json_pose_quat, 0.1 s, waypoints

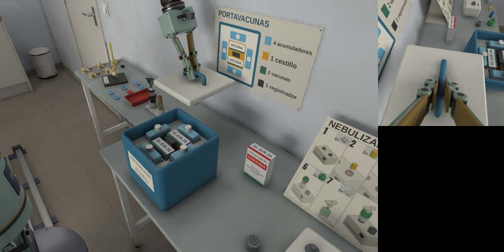R 853 -159 287, 2 -44 -90, -100 -2 -1, 14. Camera 252 -875 712, 50 63 -59, 77 -63 -2
{"arm": {"position": [0.853, -0.159, 0.287], "rotation": [0.152, 0.694, -0.684, 0.165], "gripper": 0.014}}

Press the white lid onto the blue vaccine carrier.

{"arm": {"position": [0.828, -0.176, 0.298], "rotation": [0.157, 0.692, -0.686, 0.159], "gripper": 0.001}}
